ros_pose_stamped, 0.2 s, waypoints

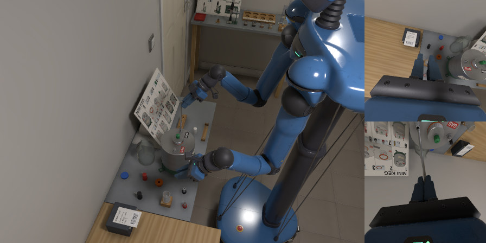R 520 15 387, 61 35 -71, -49 87 1, 6. L 452 390 362, 71 1 -71, 2 -100 0, 15. Base. Camera 317 1017 1355, 14 -67 -73, -97 -23 2
right_pose: {position: {x: 0.5196, y: 0.0154, z: 0.3873}, orientation: {x: -0.234, y: 0.894, z: 0.102, w: 0.367}}
right_gripper: {position: 0.0063}
left_pose: {position: {x: 0.4518, y: 0.3897, z: 0.3617}, orientation: {x: -0.924, y: -0.007, z: -0.382, w: 0.004}}
left_gripper: {position: 0.0145}
base: {forward: 0.0000, left: 0.0000, turn_left: 0.000}

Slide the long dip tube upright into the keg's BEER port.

right_pose: {position: {x: 0.5189, y: 0.0160, z: 0.3811}, orientation: {x: -0.234, y: 0.894, z: 0.102, w: 0.367}}
right_gripper: {position: 0.0002}
left_pose: {position: {x: 0.4515, y: 0.3894, z: 0.3619}, orientation: {x: -0.924, y: -0.007, z: -0.383, w: 0.004}}
base: {forward: 0.0001, left: -0.0001, turn_left: 0.000}
